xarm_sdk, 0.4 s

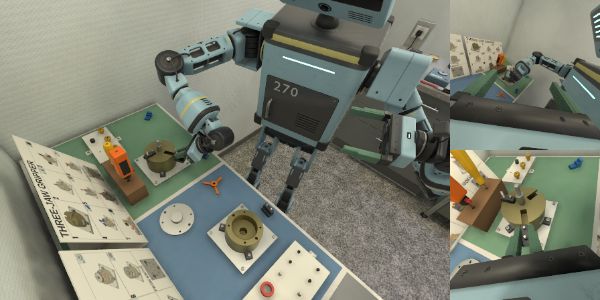R 425 -299 101, 21 -74 -64, -96 -27 0, 14. L 340 187 418, 16 -99 -7, -96 -17 23, 110. Base. Camera 854 134 771, -60 -33 -73, -53 84 5
right.set_servo_cartesian([425.2, -298.5, 101.1, -179.6, -50.1, -74.9])
right.set_gripper_position(111)
left.set_servo_cartesian([339.9, 187.0, 418.2, 106.2, -75.9, -6.6])
left.set_gripper_position(850)
base.move(0.0, 0.0, 0.0)

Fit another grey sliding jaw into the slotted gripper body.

right.set_servo_cartesian([424.9, -302.9, 102.4, -179.6, -50.5, -75.3])
right.set_gripper_position(4)
left.set_servo_cartesian([339.5, 187.2, 418.7, 106.2, -75.9, -6.6])
base.move(-0.1, -0.2, 0.0)
